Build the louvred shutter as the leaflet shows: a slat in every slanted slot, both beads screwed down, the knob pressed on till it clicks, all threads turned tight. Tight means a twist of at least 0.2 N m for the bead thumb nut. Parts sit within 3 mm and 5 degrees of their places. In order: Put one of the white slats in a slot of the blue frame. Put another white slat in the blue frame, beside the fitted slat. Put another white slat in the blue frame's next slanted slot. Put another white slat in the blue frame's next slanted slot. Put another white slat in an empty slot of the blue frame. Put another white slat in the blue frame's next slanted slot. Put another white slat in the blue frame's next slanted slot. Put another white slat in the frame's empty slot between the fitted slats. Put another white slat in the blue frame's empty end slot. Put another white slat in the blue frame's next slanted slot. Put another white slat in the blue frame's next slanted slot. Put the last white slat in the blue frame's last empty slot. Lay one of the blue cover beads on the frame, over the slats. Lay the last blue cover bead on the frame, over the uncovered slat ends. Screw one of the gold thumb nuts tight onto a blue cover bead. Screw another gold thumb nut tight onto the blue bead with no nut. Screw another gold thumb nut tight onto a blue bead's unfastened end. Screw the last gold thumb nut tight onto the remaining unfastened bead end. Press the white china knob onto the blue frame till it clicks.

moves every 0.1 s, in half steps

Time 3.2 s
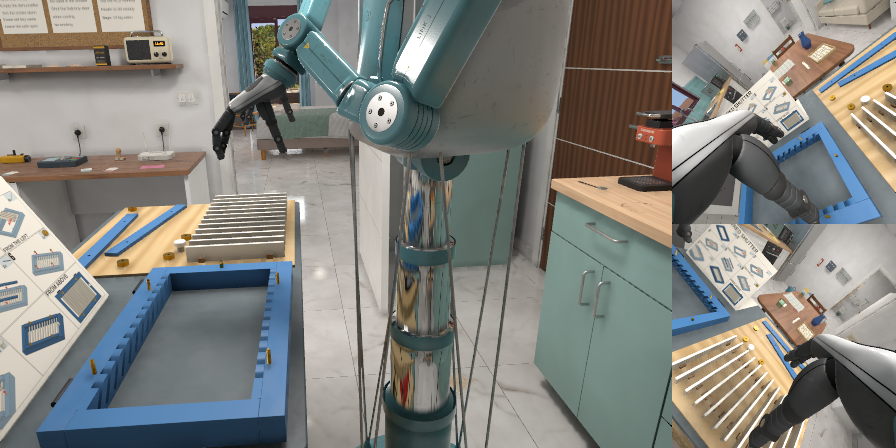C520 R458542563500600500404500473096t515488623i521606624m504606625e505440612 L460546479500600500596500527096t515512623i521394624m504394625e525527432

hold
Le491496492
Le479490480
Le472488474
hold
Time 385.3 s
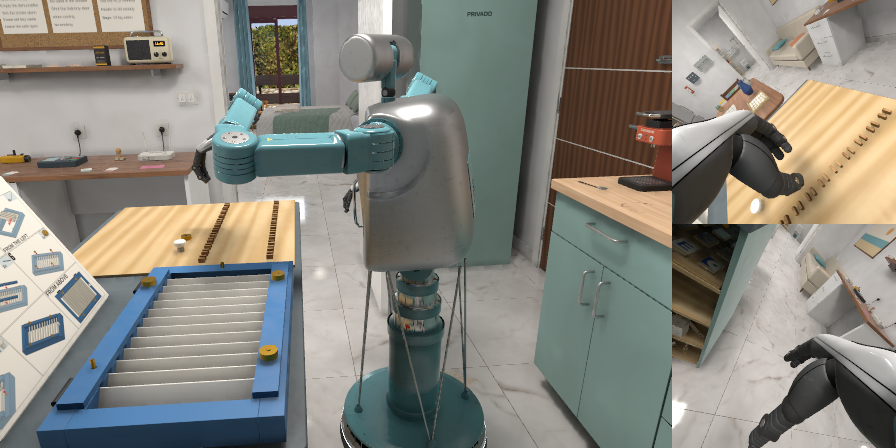C520 R522642682507600498404508527096t515488623i521606624m504606625e579534702 L418583572499600506600501491033t516477624i522429625m504429625e449553495

L540536526492506498500e496478522
L533528519492504498500e497482518
L525522509494502499500e498490512
L517514505496502499500e498494508
L508508502e499496504
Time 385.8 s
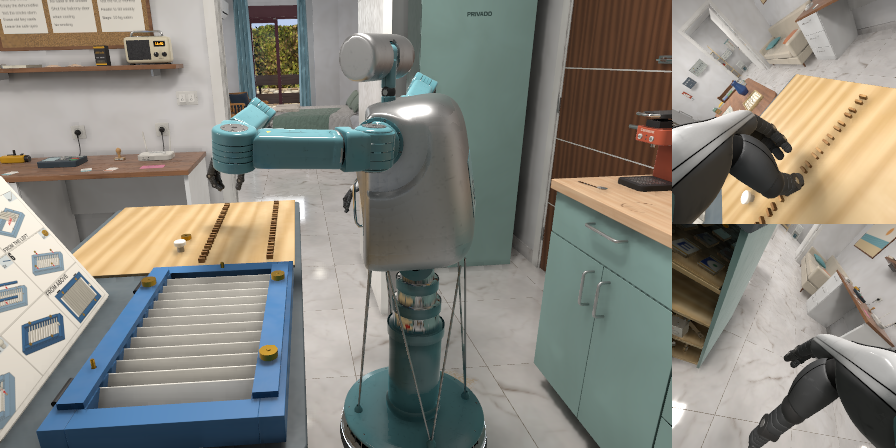C520 R522642682507600498404508527096t515488623i521606624m504606625e579534702 L425589575500600500599500489033t516477624i522429625m504429625e448549499

L502502500
hold
hold
L500500500
hold
B499506500
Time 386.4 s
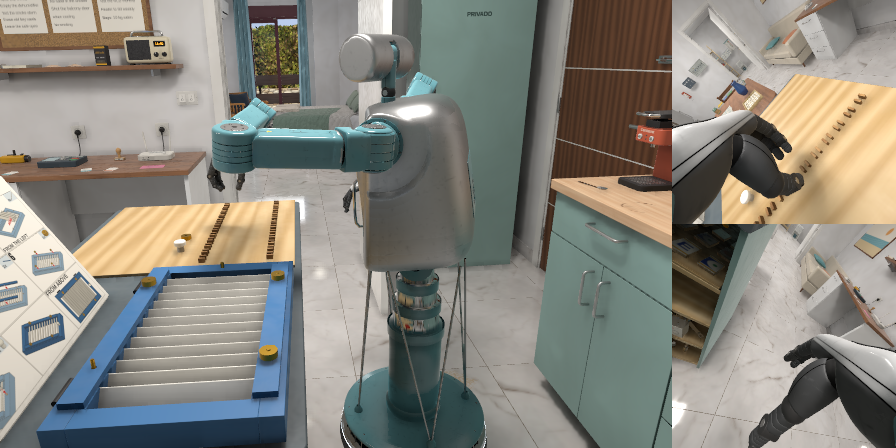C520 R522642682507600498404508527096t515488623i521606624m504606625e579534702 L425589575500600500599500489033t516477624i522429625m504429625e448549499

B496518500
B493531500
B491543500
B490552499
B489557499
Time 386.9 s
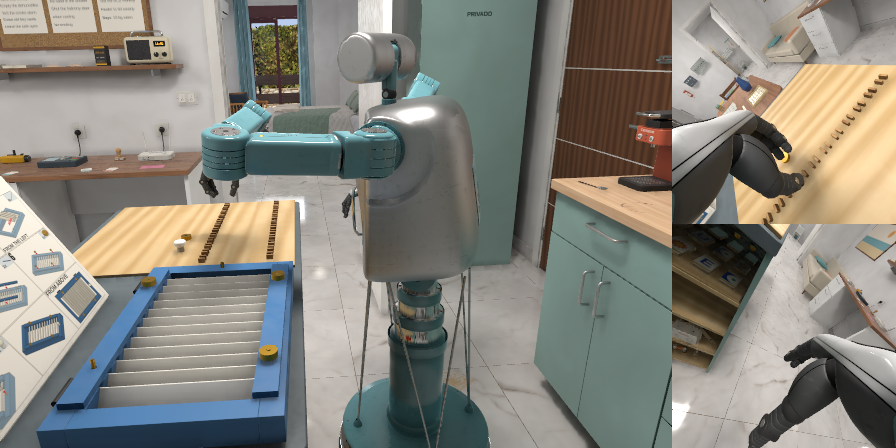C520 R521642663507600497404508528096t515488623i521606624m504606625e578534683 L424589557500600500599500489033t516477624i522429625m504429625e446549480

B489556500
B489552500
B491545500
B493534500
B496521500
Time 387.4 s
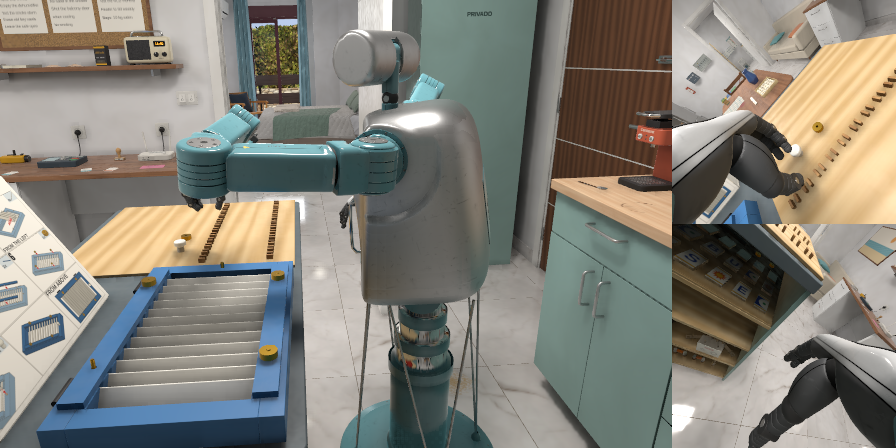C520 R519642635507600498404508528096t515488623i521606624m504606625e575534655 L421589528500600500599500489033t516477624i522429625m504429625e444549453

hold
hold
hold
hold
hold
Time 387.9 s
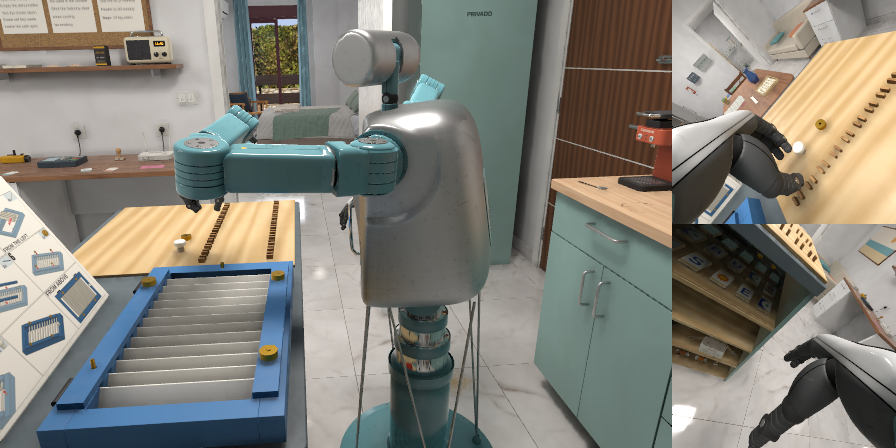C520 R519642634507600498404508528096t515488623i521606624m504606625e575534654 L421589528500600500599500488033t516477624i522429625m504429625e444549451

hold
hold
L488508512500494500500t500504500i500497500m500496500
L473516525500488500500
L457526543500482500500m500497500
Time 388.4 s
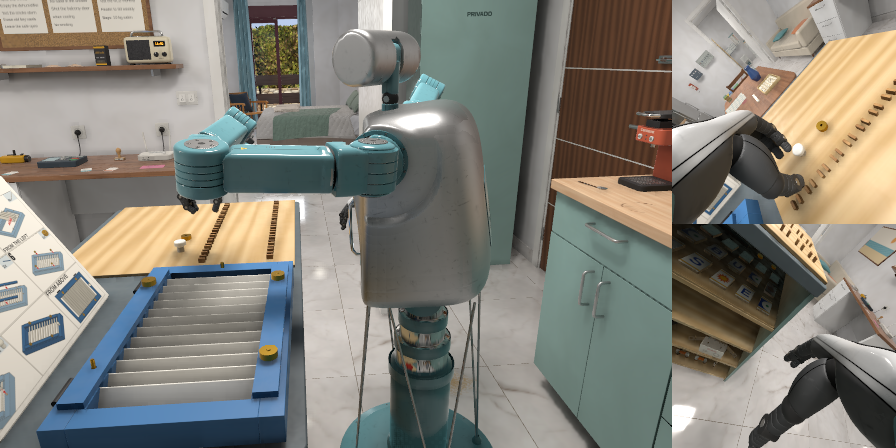C520 R519642634507600498404508528096t515488623i521606624m504606625e575534653 L419590530500600500600500493038t515480624i522427625m504426625e443550455

L447532553500476500500t500501500
L440536558500472500500
L438538559500472502500
L442542556500474502500
L452546550500478502500e508516577
